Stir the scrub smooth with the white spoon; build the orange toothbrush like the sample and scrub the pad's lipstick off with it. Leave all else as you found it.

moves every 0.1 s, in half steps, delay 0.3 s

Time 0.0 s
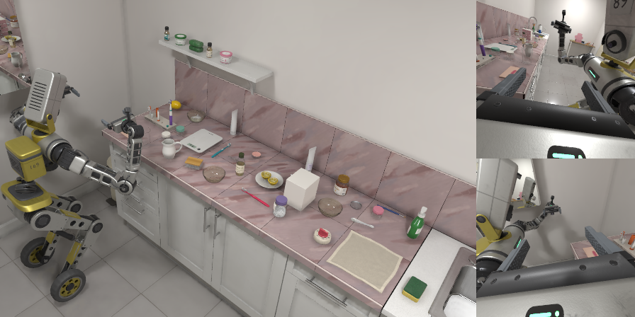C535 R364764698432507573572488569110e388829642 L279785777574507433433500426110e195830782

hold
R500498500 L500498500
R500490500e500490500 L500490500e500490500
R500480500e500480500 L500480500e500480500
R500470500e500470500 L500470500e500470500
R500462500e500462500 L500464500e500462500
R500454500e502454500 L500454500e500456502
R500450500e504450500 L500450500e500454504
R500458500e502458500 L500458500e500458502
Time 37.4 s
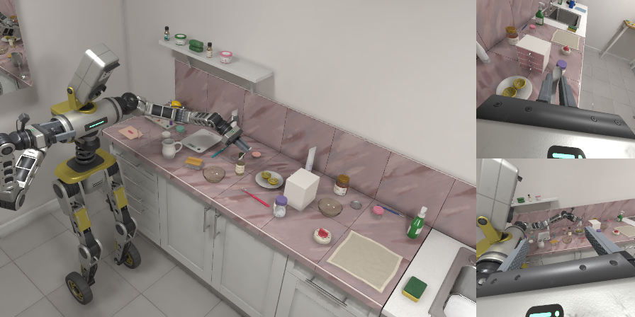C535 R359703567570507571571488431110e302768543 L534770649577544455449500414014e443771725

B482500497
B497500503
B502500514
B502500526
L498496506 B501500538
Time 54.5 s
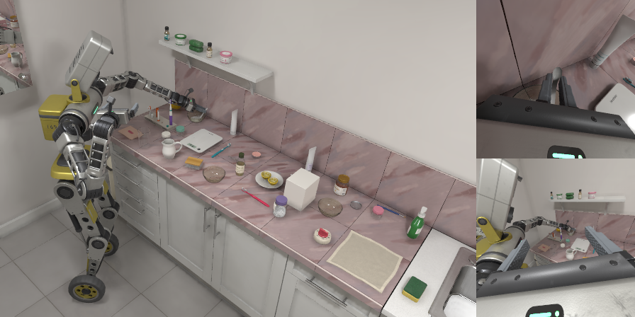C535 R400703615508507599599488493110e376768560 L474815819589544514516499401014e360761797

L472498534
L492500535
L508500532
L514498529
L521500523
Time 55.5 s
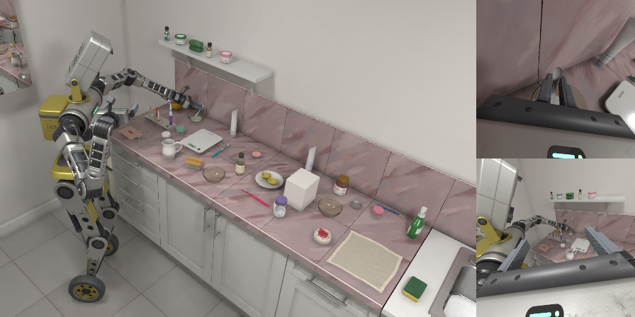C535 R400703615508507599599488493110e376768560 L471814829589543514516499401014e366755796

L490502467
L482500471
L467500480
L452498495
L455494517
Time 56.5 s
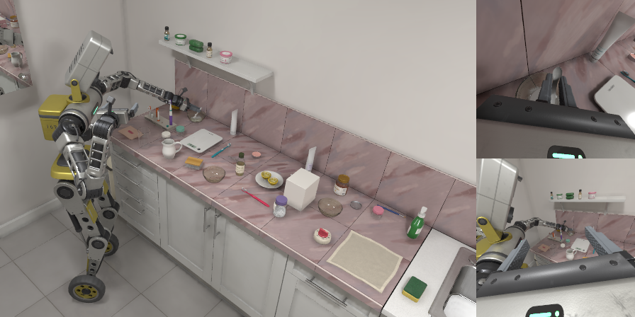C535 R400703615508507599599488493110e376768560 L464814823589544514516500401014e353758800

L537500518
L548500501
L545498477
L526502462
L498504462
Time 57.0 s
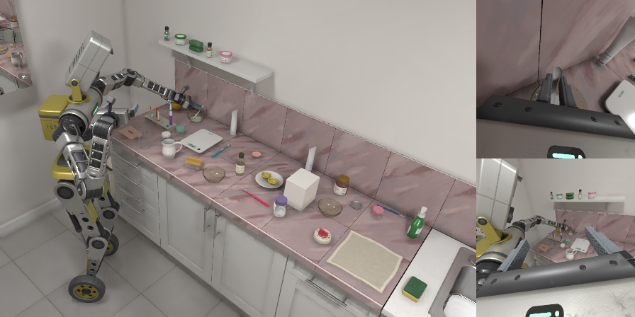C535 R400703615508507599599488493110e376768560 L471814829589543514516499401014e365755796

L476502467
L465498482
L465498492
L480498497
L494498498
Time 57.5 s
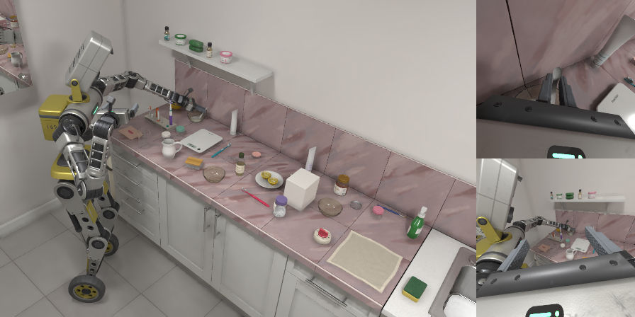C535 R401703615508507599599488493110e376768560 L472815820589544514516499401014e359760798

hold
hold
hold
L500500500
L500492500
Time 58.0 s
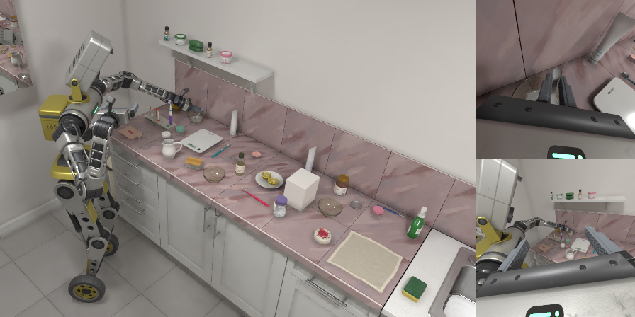C535 R401703615508507599599488493110e376768560 L469814820589544514516500401014e355760799

L500468500
L500444498
L498430500
L496432498500500504500
L489446489501502514500
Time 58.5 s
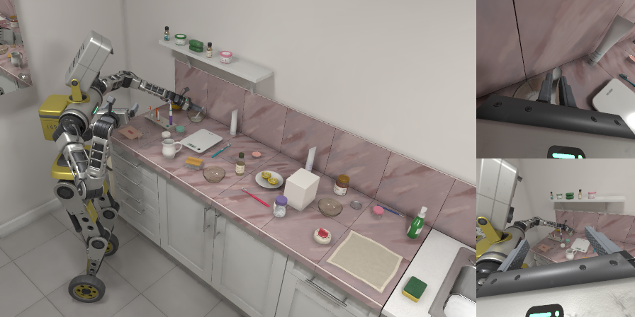C535 R401703615508507599599488493110e376768560 L469810820589543514516499401014e354756800

L483462475499506524500
L476476465498508532500
L474486459498510536500
L474488461498510538500
L472490464498508538500
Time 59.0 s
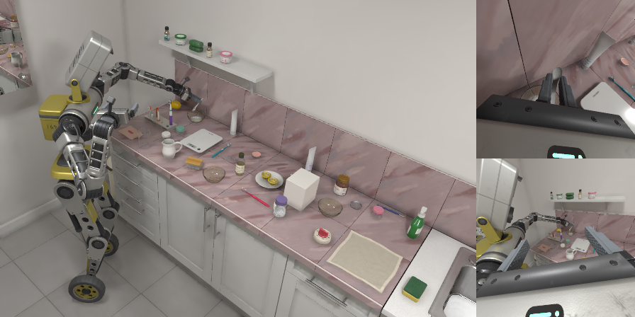C535 R401703615508507599599488493110e376768560 L466795817583554512514501401014e351746802

L472488464500508538500
L472488466500508538500
L472488466498508536500
L470490466498508538500
L468488464498508538500
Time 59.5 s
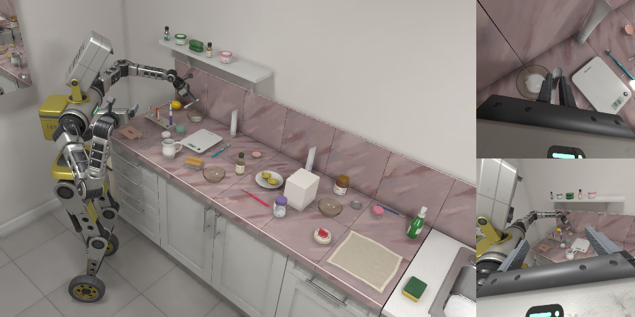C535 R401703615508507599599488493110e376768560 L458792806560580506504504400014e354743801

L470486464500508538500
L470486466500508538500
L470486466498508536500
L472486472498506532500
L477488477500506526500
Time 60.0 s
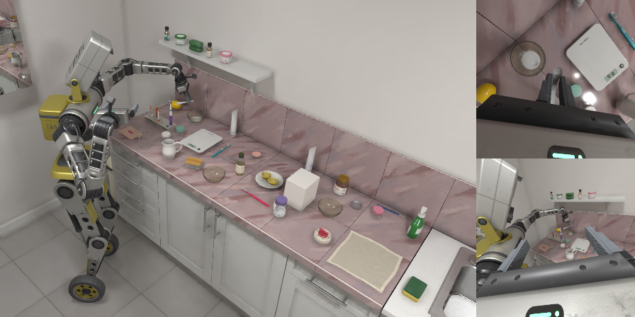C535 R400703615508507599599488493110e376768560 L450788797529596502495503400014e363740798

L487494487
L496500496500500504500
L500500500
hold
hold
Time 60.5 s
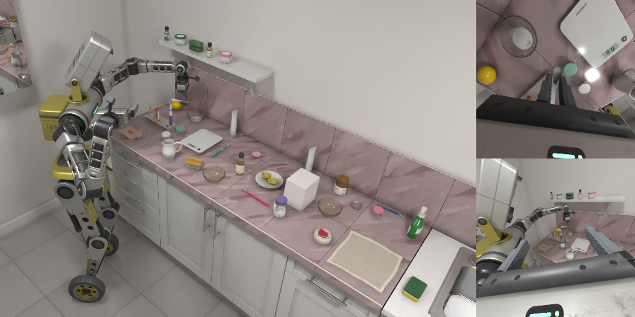C535 R401703615508507599599488493110e376768560 L444785791508600500490501400014e368738795

hold
B500500499
B500500493
B500500482
B500500469
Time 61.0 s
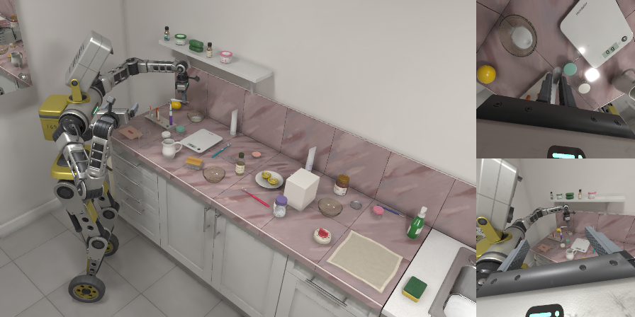C535 R401703615508507599599488493110e376768560 L444785791508600500490501400014e368738795

L502500498 B500500458
R498500498 B500500448
R498500498 L502500498 B500500439
L500500498500502500500 B500500432
L500500498 B500500427
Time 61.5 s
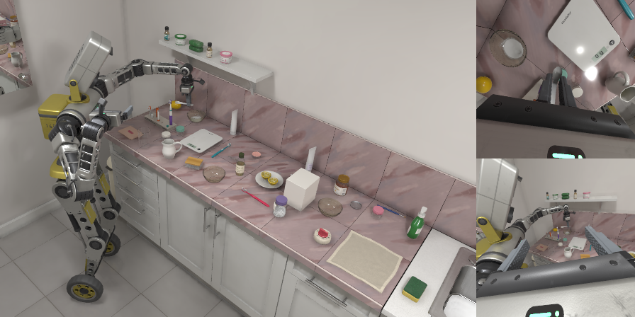C535 R394703608519507598598488482110e361768554 L456786777508600499480501402014e384738788

B500500424
B500500423
B500500424
B500500427
R500500500 L500500500 B500500431
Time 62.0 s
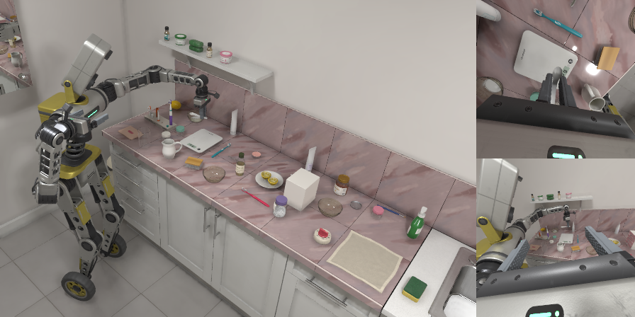C535 R374703591544507589589488457110e327768548 L479786738507600497454501411014e413738767

B500500438
B500500446
L500500502 B500500456
B500500467
R502500502 L500500502 B500500479
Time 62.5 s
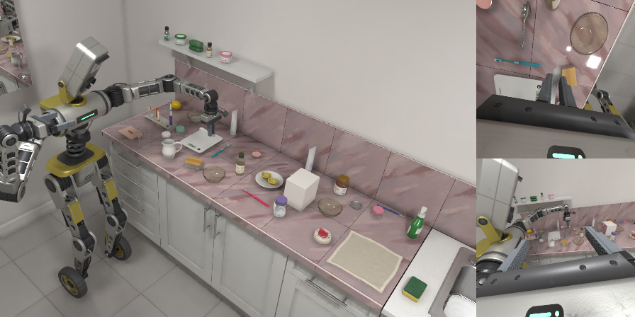C535 R351703580566507575575488435110e296768551 L490786696506600495433501426014e433738742

L500500502 B500500491
L500500504500498500500
hold
hold
hold
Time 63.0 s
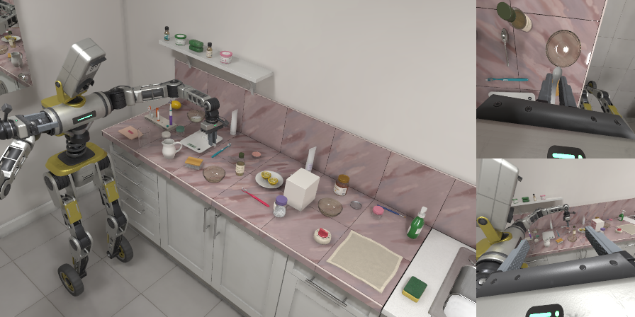C535 R343703578572507569569488429110e288768553 L492786681506600495427501432014e438738735

hold
B502500500
B506500500
B510500500
B515500500
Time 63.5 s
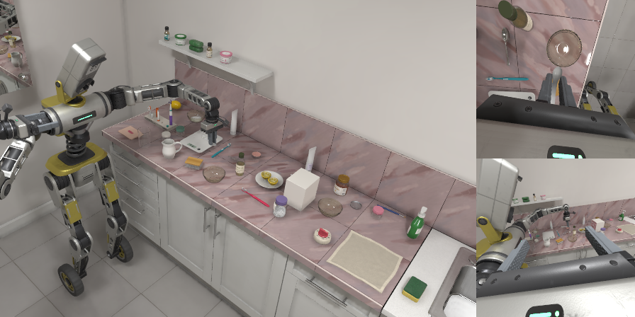C535 R343703579572507569569488429110e288768553 L492786681506600495427501432014e438738735

B519500500
B524500500
B528500500
B532500500
B536500500
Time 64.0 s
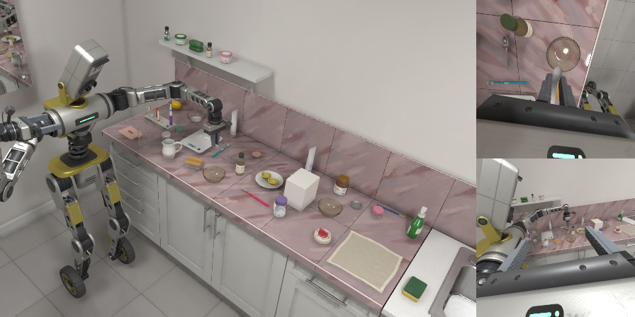C535 R348703574572507569569488429110e295768547 L497786677506600495427501432014e444738729

B540500501
B544500501
B547500500
B550500500
B554500500
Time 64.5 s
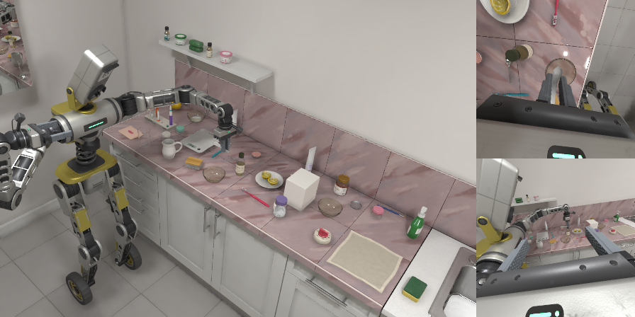C535 R363703561572507569570488429110e310768534 L512786665506600495427501431014e460738716

B557500500
B560500500
B562500501
B565500501
B567500501
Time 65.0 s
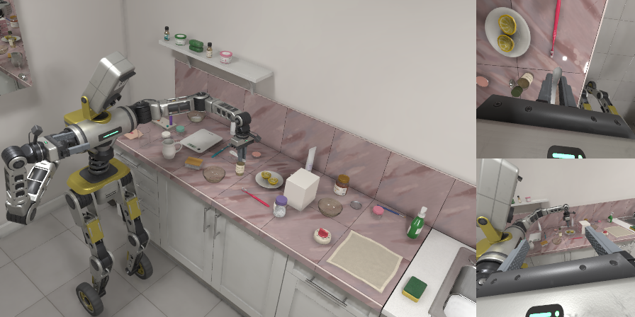C535 R386703543572507569569488429110e333768515 L534786646506600495427501431014e483738697

B569500500
B571500500
B572500500
B573500501
B574500501
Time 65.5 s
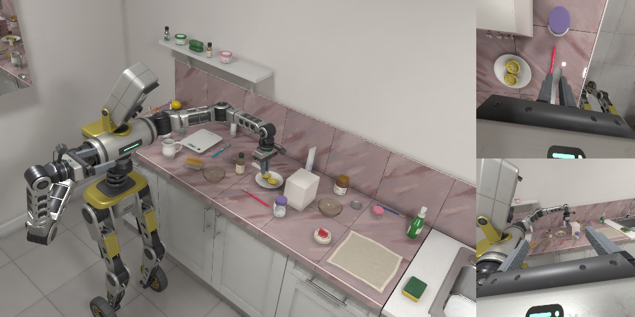C535 R413703519572507569570488429110e362768491 L562786623506600495427501431014e511738674

B576500500
B576500500
B576500500
B575500501
B575500501
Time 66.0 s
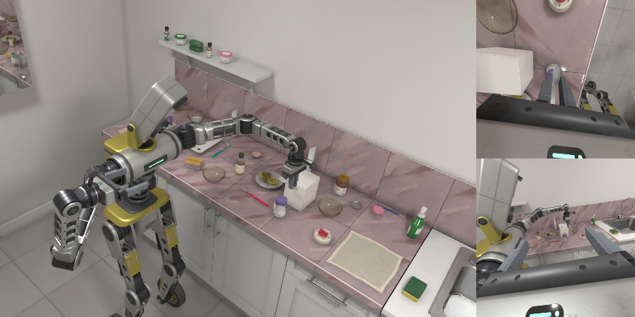C535 R444703493572507569570488429110e393768465 L593786597506600495427501431014e542738648

B575500501
B574500500
B572500500
B571500500
B569500501
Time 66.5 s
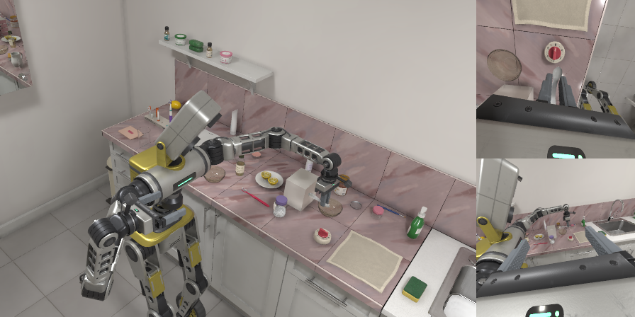C535 R476703467571507570570488430110e424768438 L624786571506600495428501431014e573738622

B567500501
B565500500
B563500500
B561500500
B558500501
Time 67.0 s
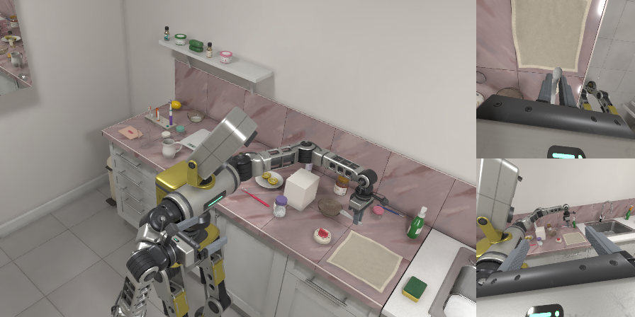C535 R505703443571507570570488430110e453768414 L653786547506600495428501431014e601738598

B554500500
B551500500
B548500500
B544500501
B540500501
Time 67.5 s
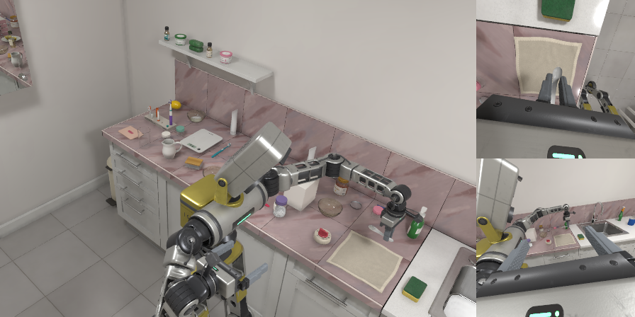C535 R530703423571507570570488430110e477768395 L678786527506600495428501431014e625738578

B537500500
B533500500
B529500500
B524500500
B520500500
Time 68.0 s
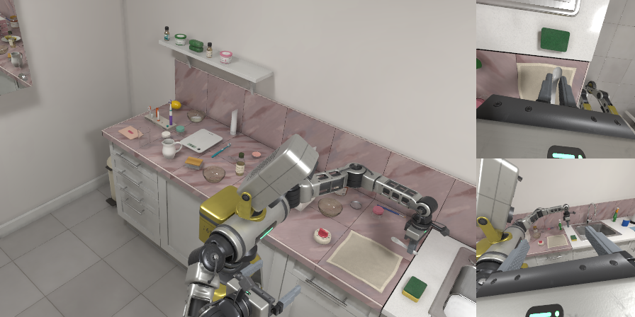C535 R547703408571507570570488430110e494768381 L695786513506600495428501431014e641738565

B515500500
B511500500
B507500500
B503500502
B500500511
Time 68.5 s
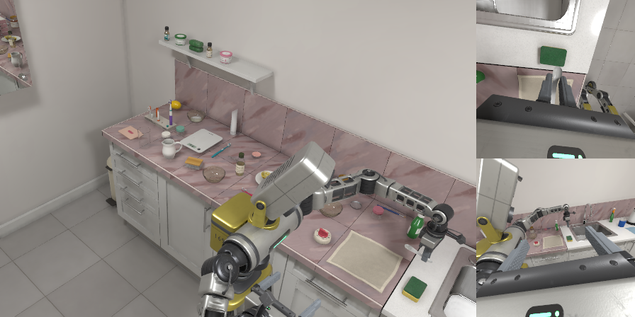C535 R556703401571507570570488430110e502768374 L704786506506600495428501431014e649738558

B500500526
R502500502 L500500504 B500500543
B500500556
L500500504 B500500564
B500500566
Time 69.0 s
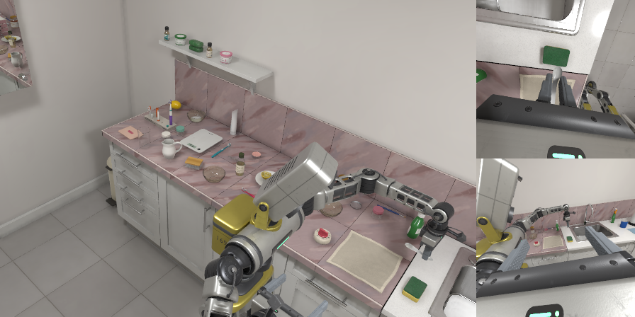C535 R561703402567507574574488434110e511768372 L704785514506600495432501427014e645738566

B500500563
B500500556
B500500544
L500500498 B500500528
hold
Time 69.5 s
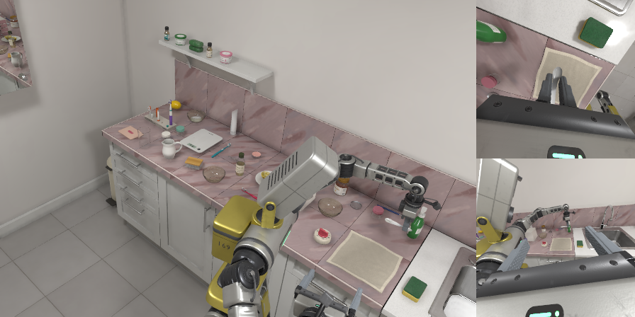C535 R583703410548507587587488453110e540768370 L694786553507600497451501413014e625738590

R498500498 L502500496
hold
hold
hold
L497518518
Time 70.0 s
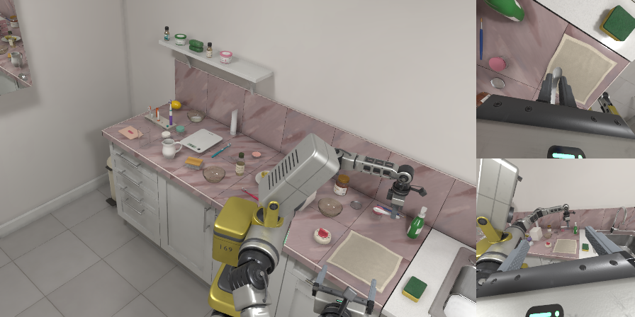C535 R588703414542507590590488459110e546768370 L690785563507600497457501410014e621738594

L494538536
L491556553
L492564563
L490570567
L488570569
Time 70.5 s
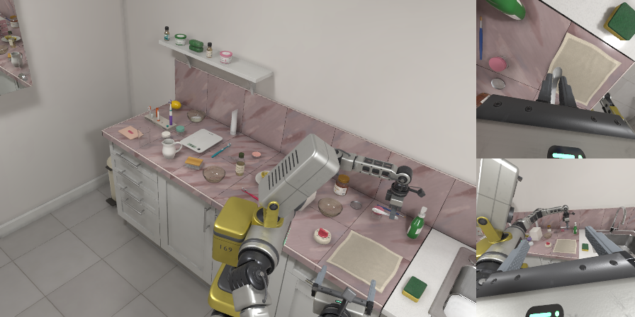C535 R588703414542507590590488459110e546768370 L690791568507600497457501410014e618741597

L488570569
L490570567
L490570567500500500500
L492570563
L494566542
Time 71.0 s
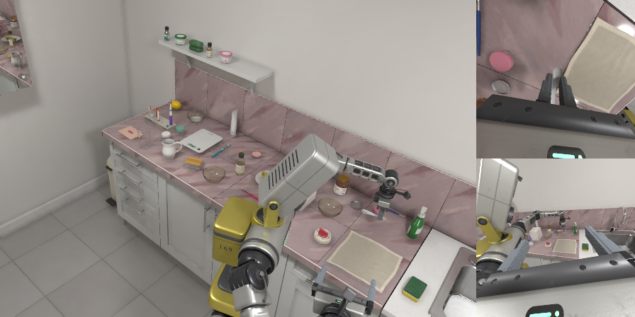C535 R588703414542507590590488459110e546768370 L687810587507600497457500410014e612746602

L497560520
L498554506
L500548500
L500530500
L500514500
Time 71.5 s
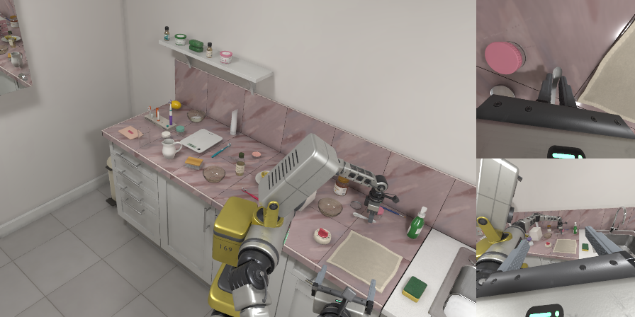C535 R588703414542507590590488459110e546768370 L685828598507600497457500410014e613750601

hold
L500502500
L500502500
hold
hold
